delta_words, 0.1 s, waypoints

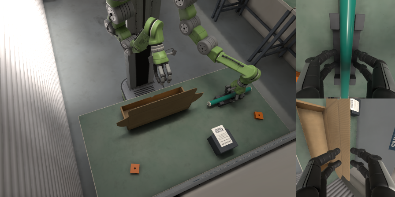R 111 745 513, 24 77 -59, 29 -64 -71, 24, tips 18 -20 147, 18 20 146, -18 20 146, -18 -20 146. L 606 1034 601, 0 100 0, -38 0 92, 42, tips 18 29 147, 18 -29 147, -18 -29 147, -18 29 147. Base. Camera 1936, 4 88 48, 100 -4 0

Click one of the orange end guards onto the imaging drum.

R right 0 tipaway 0 open 1i500500500m500500500r500500500 L right 0 tipaway 0 close 31t500485499i500517498m500517498r500483498 B500500500
